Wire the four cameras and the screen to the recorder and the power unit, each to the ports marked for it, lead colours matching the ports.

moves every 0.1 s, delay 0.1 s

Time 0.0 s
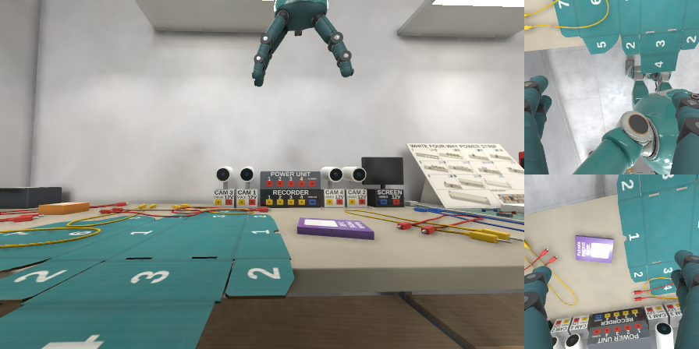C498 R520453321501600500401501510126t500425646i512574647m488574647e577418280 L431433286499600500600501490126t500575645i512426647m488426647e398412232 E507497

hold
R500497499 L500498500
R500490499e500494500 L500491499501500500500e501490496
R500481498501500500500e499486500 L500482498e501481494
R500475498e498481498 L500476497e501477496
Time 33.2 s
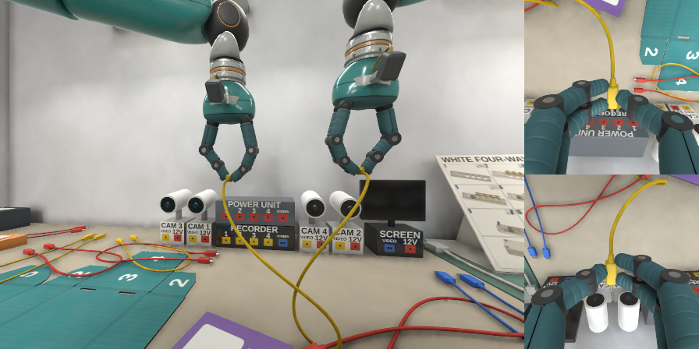C501 R542498320501599515400500509006t500488645i512511646m488511646e601433266 L490499328501599514401500511006t500513644i512489646m488490646e422440290 E507500

R500533519502499500500t500515493i500487494m500488495 L519537527501501499500
R500535520502499500500 L518540527e525521512
R500533520502499500500 L517538526
R500533519 L517537526501501500500
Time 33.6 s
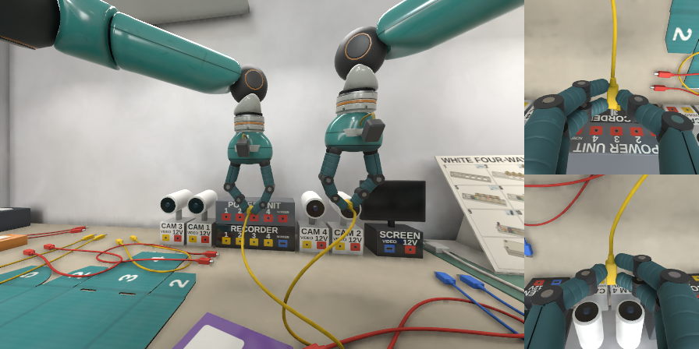C501 R542515330501598518400500507006t500488645i512511646m488511646e598442274 L499518342502599514401500512006t500513644i512489646m488490646e436452297 E507500

R500532519502499500500e490517513 L515538526t500481491
R500532519502499500500e490515511 L514539525
R500527516502499500500t500516493i500486494m500487495e492516510 L510534520
R500521513 L507527515
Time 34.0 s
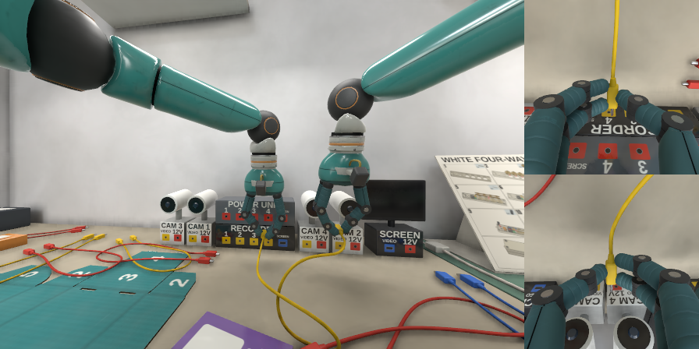C501 R542529338501598519400500505006t500488645i512511646m488511646e594450278 L506535353501599514401500513006t500513645i512489646m488490646e448465300 E507500

R500515509501499500500 L504519510
R499510505 L502512506
R500504502501500500500 L501506503
hold
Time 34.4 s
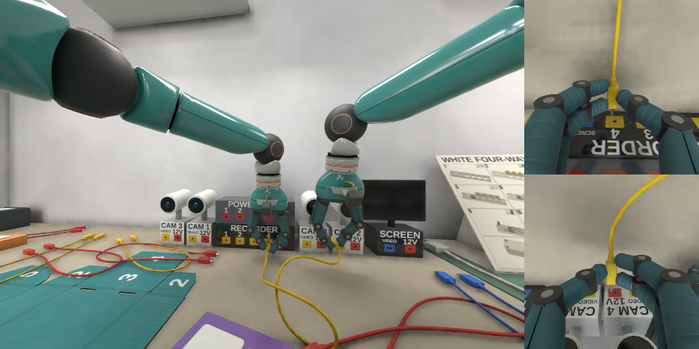C501 R542535341501598521400500504006t500487645i512511646m488511647e592453280 L507542358501599515401500513006t500513645i512489646m488490646e452470300 E507500

hold
R500500500
hold
L499500502
L499500504500500499500
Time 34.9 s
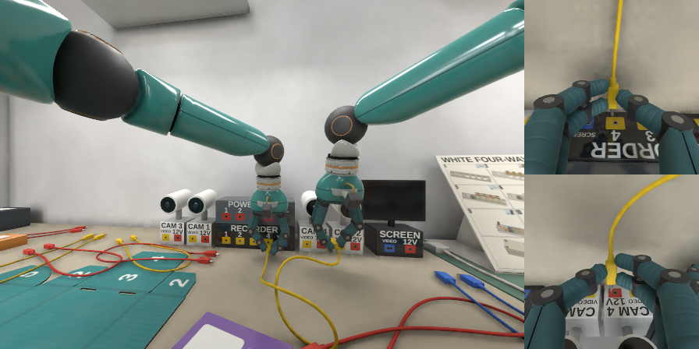C501 R542535341501598521400500504006t500487645i512511646m488511647e592453280 L507543358502599515401500513006t500513645i512489646m488490646e452470300 E507500

L499501505
L499501506
L499501505
L500501505
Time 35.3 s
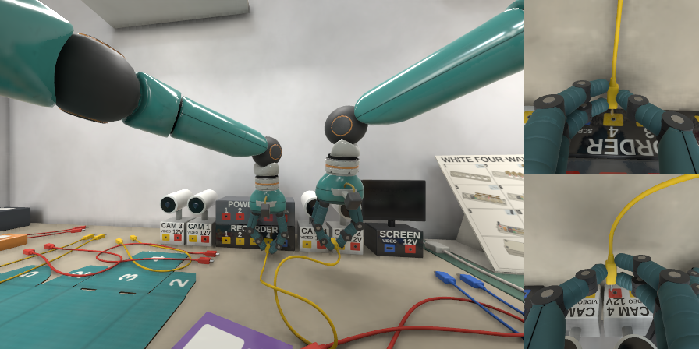C501 R542535341501598521400500504006t500487645i512511646m488511647e592453280 L507543360502599515401500513006t500513645i512489646m488490646e452471300 E507500

L500500505
L500499505
L501499506
L501499506
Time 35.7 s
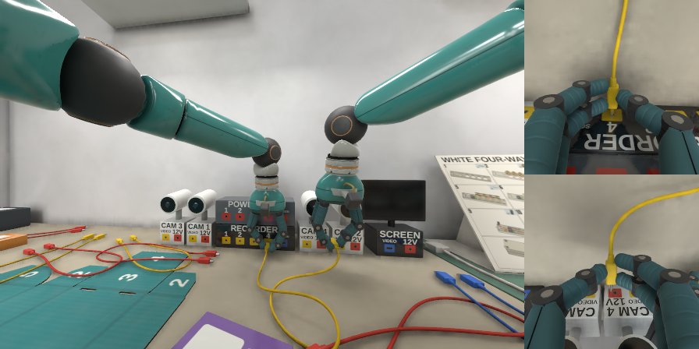C501 R542535341501598521400500504006t500487645i512511646m488511647e592453280 L507543362502599515401500513006t500513645i512489646m488490646e454472300 E507500

L501498507500500500500
L501498508
hold
L500500500500500500500
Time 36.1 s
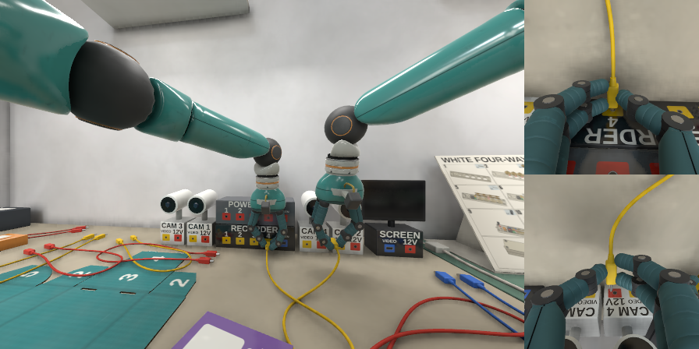C501 R542535341501598521400500504006t500487645i512511646m488511647e592453280 L507542364502599514401500513006t500513645i512489646m488490646e458473300 E507500

hold
hold
L500500501501500500500
hold
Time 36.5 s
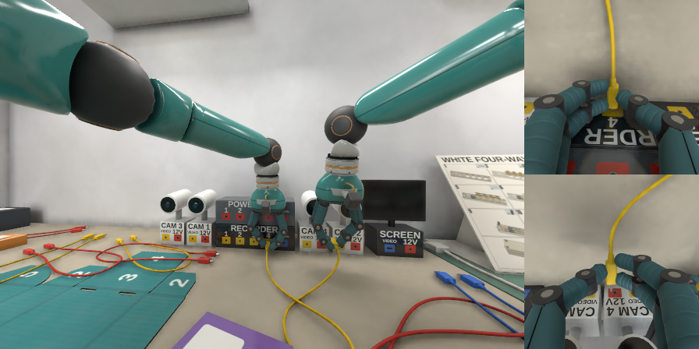C501 R542535341501598521400500504006t500487645i512511646m488511647e592453280 L507542364502599514401500513006t500513645i512489646m488490646e457473300 E507500

hold
L500500501501501500500t500483492i500515493m500514493
Lt500492497i500507497m500507497
L500500501501500500500t500501500i500499500m500499500
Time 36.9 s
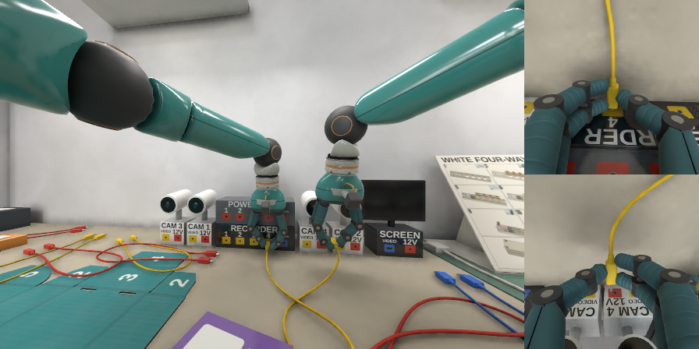C501 R542535341501598521400500504006t500487645i512511646m488511647e592453280 L507543364502599515401500513006t500513645i512489646m488490646e457473300 E507500

Lt500502500i500498500m500498500
L499501500503499500500t500503500i500497500m500497500
L498502498506499499500t500503500i500496500m500496500
L497502497507499499500
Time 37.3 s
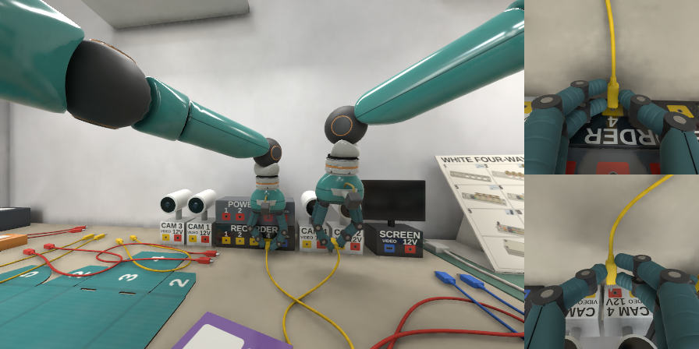C501 R542535341501598521400500504006t500487645i512511646m488511647e592453280 L507543364502598518401500512012t500516645i512487646m488487647e453472300 E507500

L498502497506498499500t500500499
L499502498t500499500i500498500m500497500
L500501499501500500500t500499500
Lt500500501
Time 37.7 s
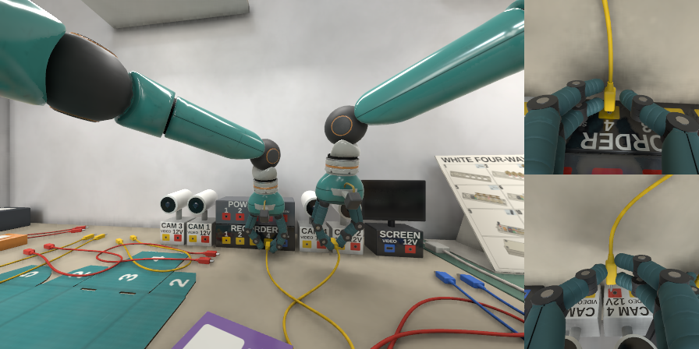C501 R542535341501598521400500504006t500487645i512511646m488511647e592453280 L506544363503597525401500511016t500517645i512484646m488484647e449470301 E507500

Lt500501500
Lt500497500i500504500m500505500
L500500499499499500500t500496500
Li500504500m500505500
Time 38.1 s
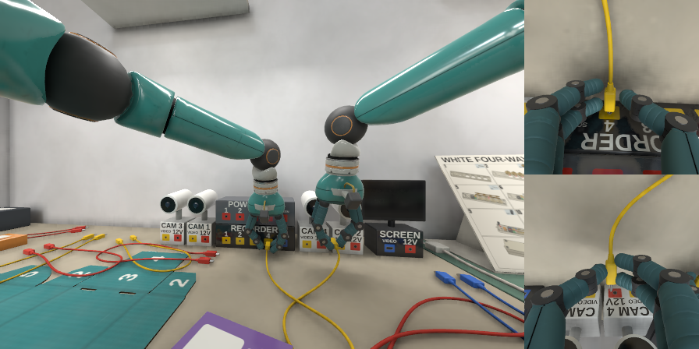C501 R542535341501598521400500504006t500487645i512511646m488511647e592453280 L506543362503597525401500510013t500515645i512485646m488485647e449470301 E507500

Lt500496500i500505500m500501499
L499500500t500498500i500505500
L499499500499500500500t500501500i500505500
L500498501498501500500t500490496i500507497m500510497
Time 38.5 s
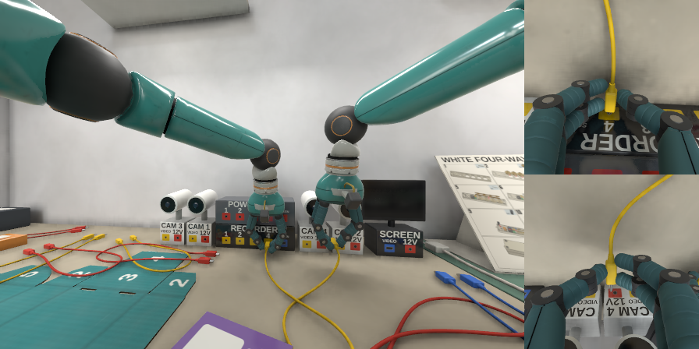C501 R542535341501598521400500504006t500487645i512511646m488511647e592453280 L506543362503597524401500510010t500514646i512488647m488485646e449470301 E507500

L500499502498501501500t500478489i500515492m500519493
L500500504t500475487i500516491m500519492
L500500508500499500500t500478488
L500500512t500476486i500519491m500520491
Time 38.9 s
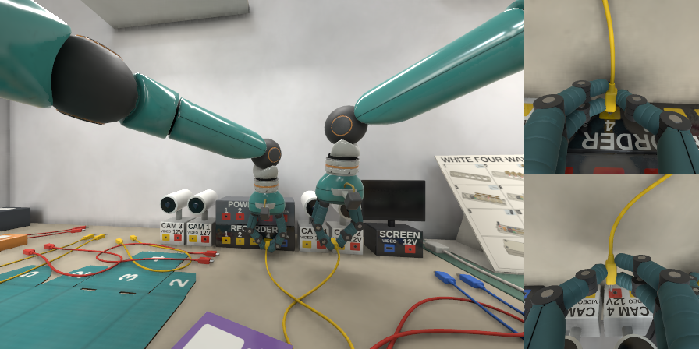C501 R542535341501598521400500504006t500487645i512511646m488511647e592453280 L506543363502598521401500511006t500511645i512489646m488488646e452472301 E507500

L500500514t500474484i500522489m500522489
L500500514t500473484m500523489
hold
hold
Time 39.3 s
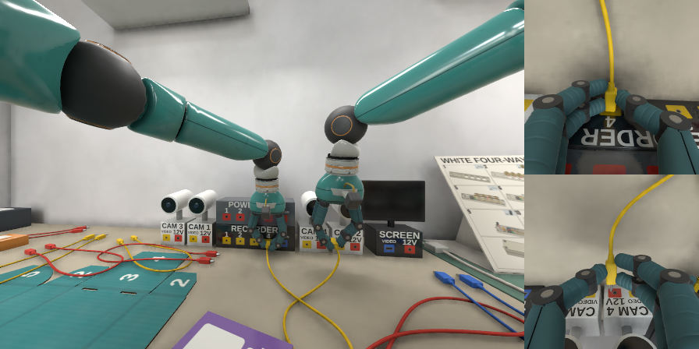C501 R542535342501598521400500504006t500487645i512511646m488511647e593453281 L507543365502598520401500511005t500511644i512489646m488488646e455473301 E507500

L499500508
L499499504
L499499502
L499500500
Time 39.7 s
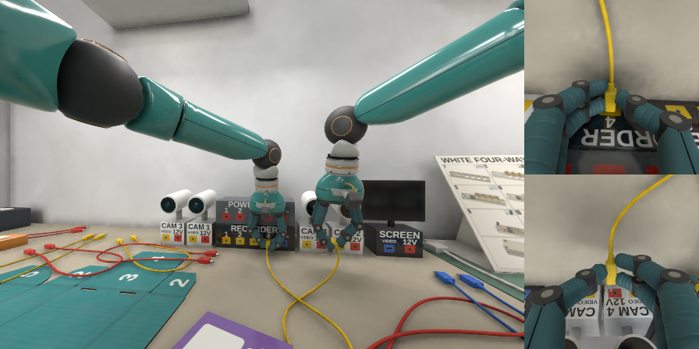C501 R542535341501598521400500504006t500487645i512511646m488511647e592453280 L506543364502598521401500511005t500511644i512489646m488488646e453472301 E507500

hold
hold
R496499503 L499499500t500479489i500517492m500518492
R492499506 L499498499t500493497i500506498m500506498
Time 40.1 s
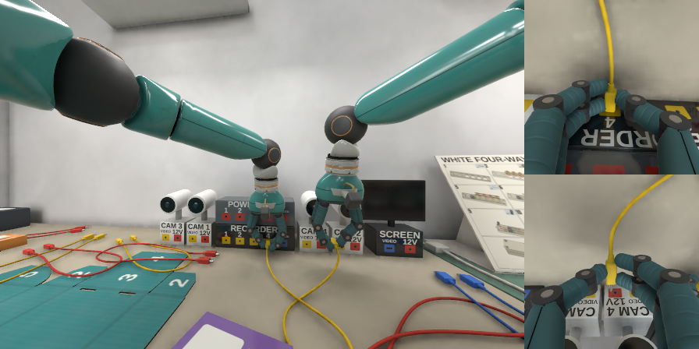C501 R542535342501598521400500505006t500487645i512511646m488511647e592453280 L506543364502598522401500511005t500511644i512489646m488488646e452472301 E507500

R488500508 L499494497t500501500i500499500m500499500
R487501510 L498489493t500502500i500498500m500498500
R487504511 L497480488t500503500i500497500m500498500e488482500
R489507511 L495474484499500500500t500504500i500495500m500497499e485477499
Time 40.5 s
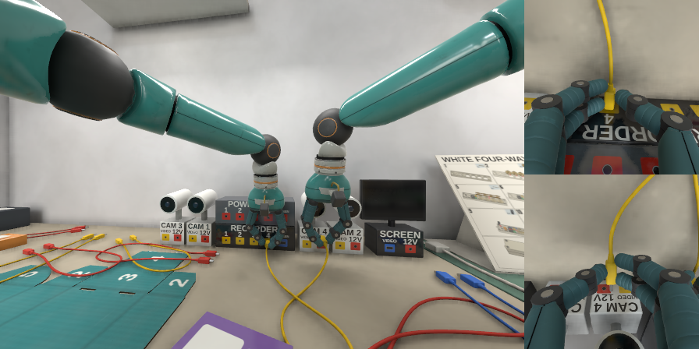C501 R537535346501598521400500505006t500487645i512511646m488511647e588455282 L506540362502597522401500510009t500512645i512488646m488486647e450470301 E507500

R492511511 L493471480497500500500t500505500i500495500
R494513511 L490468476495500501500t500505501m500497500
R495514510 L487468473494500501500
R497514509 L486470472494500501500
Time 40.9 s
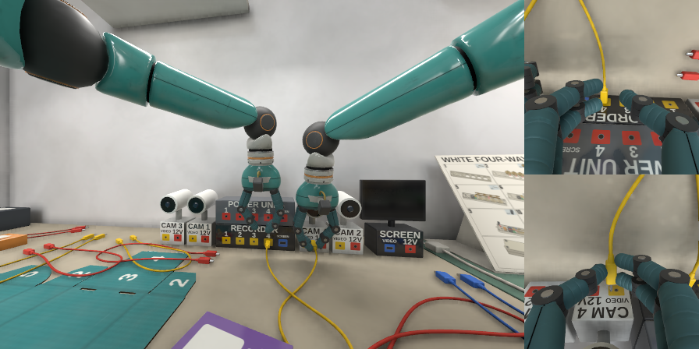C501 R533541350501598521400500504006t500487645i512511646m488511647e581460285 L502526352502598518401500510018t500518645i512483646m488482646e442460299 E507500

R499512508 L487476476494500501500
R500510506 L490482481494500501500t500501500e489486495
R500507504 L493488486
R501505502m500486494 L495492491497500500500
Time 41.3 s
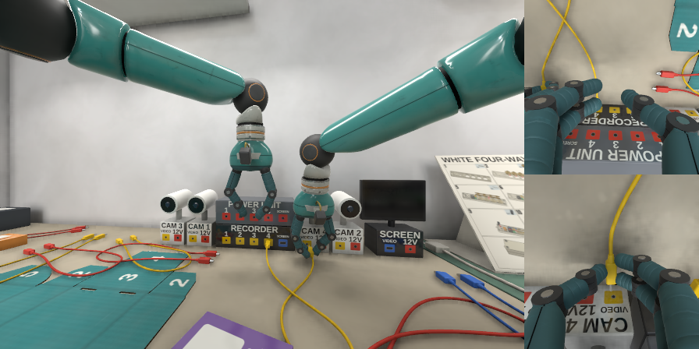C501 R532546354501598521400500504006t500487645i512511646m488511647e578465287 L497516341501600510401500510020t500519646i512482646m488482646e433451297 E507500

L497496496
hold
L500500500
hold
R500500501
R499500503
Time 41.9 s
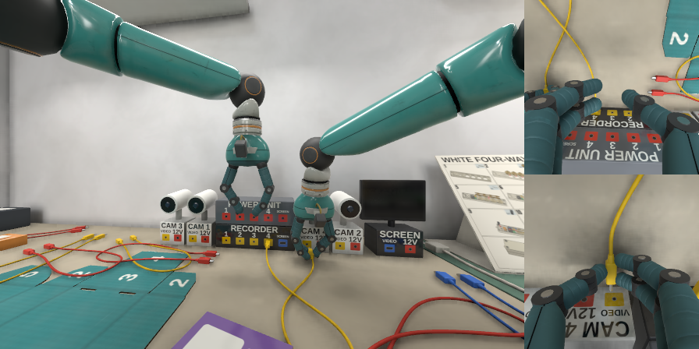C501 R533547354501598521400500504006t500487645i512511646m488510647e578465287 L496515340501600508401500510020t500519645i512482646m488482646e432451296 E507500

R498500504
R499499505
R499498506500501500500
R499499506
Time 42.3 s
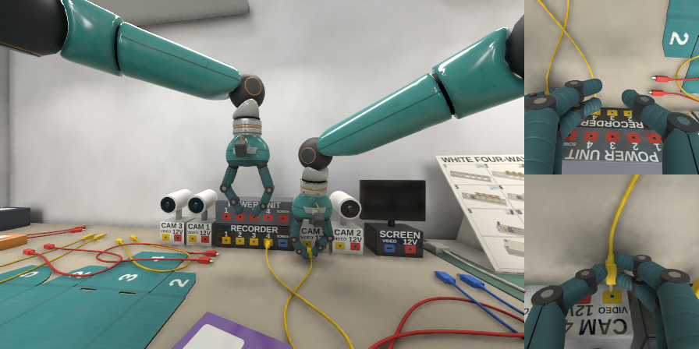C501 R532546356501598521400500505006t500487645i512511646m488510647e576467287 L496515340501600508401500510020t500519645i512482646m488482646e432451296 E507500

R499500505
R500499505
R501498506
R501499507
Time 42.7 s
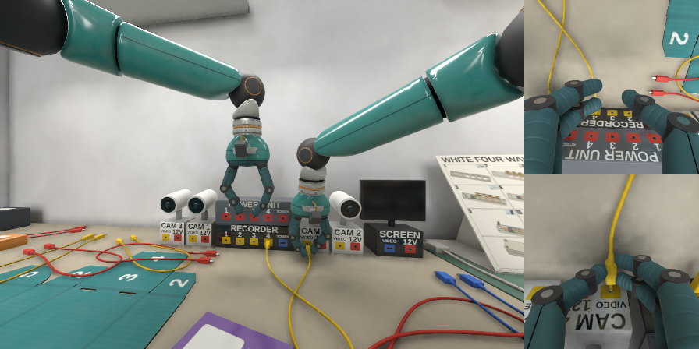C501 R532546358501598521400500505006t500487645i512511646m488510647e574468288 L496515340501600508401500510020t500519645i512482646m488482646e432451296 E507500

R501498507t500518492i500485493m500485493
R502498508t500520490i500483492m500484492
R500501500
hold
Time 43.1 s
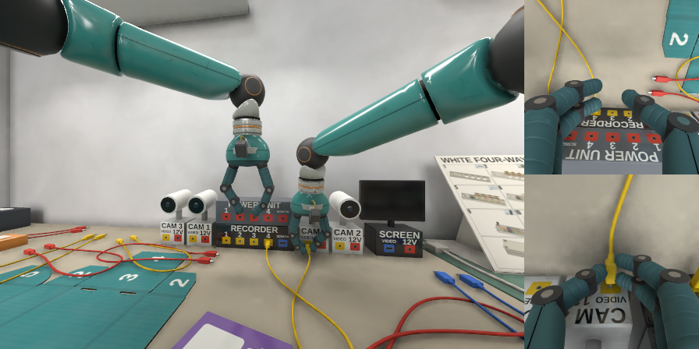C501 R532546359501598520400500505006t500487645i512511646m488510646e573468288 L496515340501600508401500510020t500519645i512482646m488482646e432451297 E507500

Ri500484493
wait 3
R500501499t500510496i500492497m500492497
Rt500499500i500499500m500499500
Rt500498500i500501500m500501500
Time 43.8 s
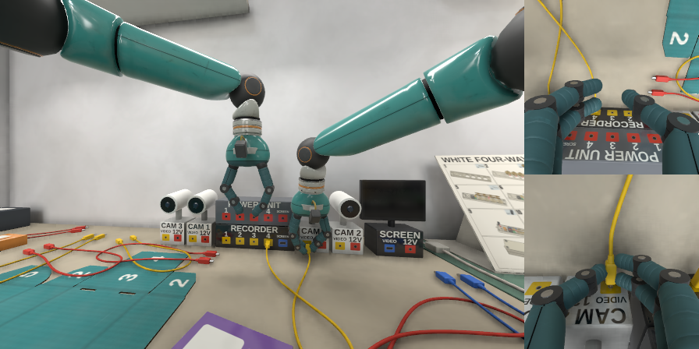C501 R532546359501598521400500505007t500487645i512511646m488511647e574468288 L496516340501600508401500510020t500519645i512482646m488482646e432451296 E507500

R500501499501500500500t500498500i500503500m500503500
R501502498501501500500t500497500i500504500m500504500
R502501499501503500500t500496500i500505500m500506500
R503501499501504500500t500497500
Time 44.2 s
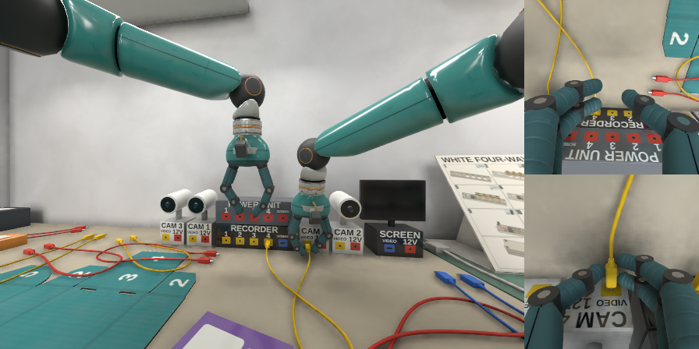C501 R532546358501598522400500506013t500484646i512514646m488514647e574468288 L496515340501600508401500510020t500519645i512482646m488482646e432451296 E507500

R502501499502503499500
hold
R500500500500501500500
Ri500501500
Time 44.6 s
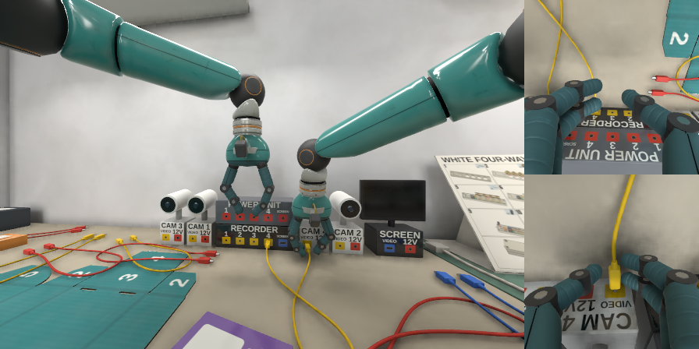C501 R533547358503597524401500510019t500481646i512517646m488517647e575467288 L496515340501600508401500510020t500519645i512482646m488482646e432451296 E507500

hold
Rt500505500i500496500m500495500
R500499500
R499499501501501500500t500505500m500495500
Rt500505500i500496500m500500499
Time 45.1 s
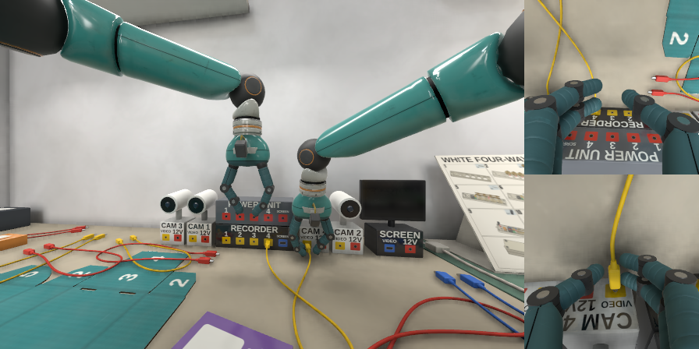C501 R533547358503597524401500511013t500484646i512515646m488515647e575467288 L496515340501600508401500510020t500519645i512482646m488482646e432451296 E507500

Rt500505500i500496500
R501499501499499501500t500500499i500496501
R501498501498499501500t500506497i500496498m500494498
R501499503t500517491i500487494m500485495
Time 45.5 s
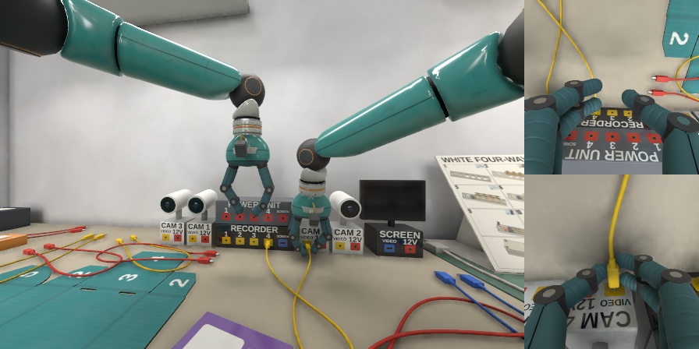C501 R533546358502597524401500511009t500488646i512513647m488515646e575467288 L496515340501600508401500510020t500519645i512482646m488482646e432451296 E507500

R500500505t500528484i500480489m500478490
R501499508t500529482i500478488m500477489
R503499512i500477488
R503499514t500527483
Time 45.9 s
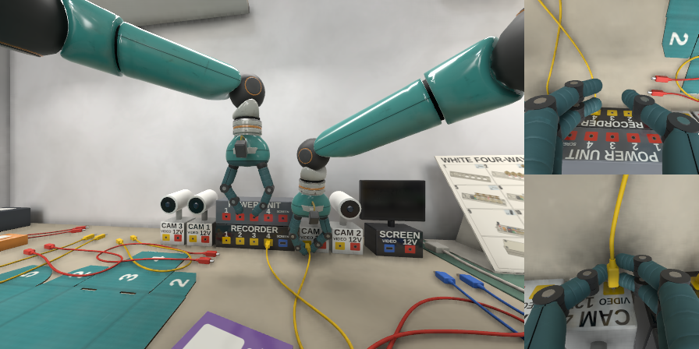C501 R532546359502598522401500510005t500490644i512512646m488513646e573469288 L496515340501600508401500510020t500519645i512482646m488482646e432451297 E507500

R504499515i500477489
R503499513
R503499511
R503499508
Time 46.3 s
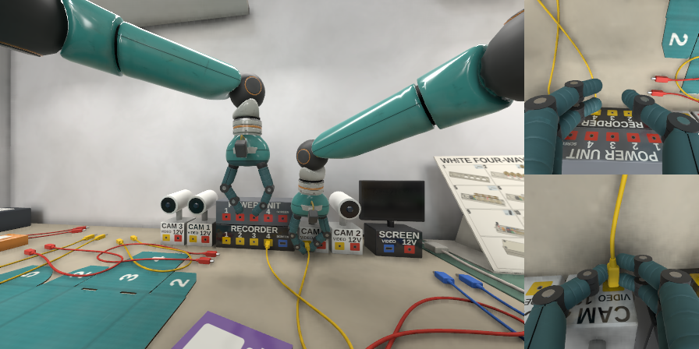C501 R533546361502598521401500510005t500490644i512512646m488512645e571470289 L496515340501600508401500510020t500519645i512482646m488482646e432451297 E507500

R502499504
R502499502
R501499500
hold
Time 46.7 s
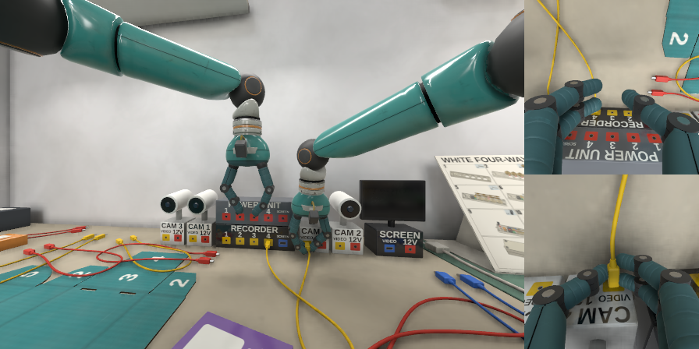C501 R533546360502598522401500510005t500490644i512512646m488513646e573469288 L496515340501600508401500510020t500519645i512482646m488482646e432451296 E507500

R501499501
hold
hold
R501499500t500515493i500488495m500488495 L502500499500499500500t500503500i500496500m500497500
R501498499t500499500i500499500m500499500 L503500498500498500500
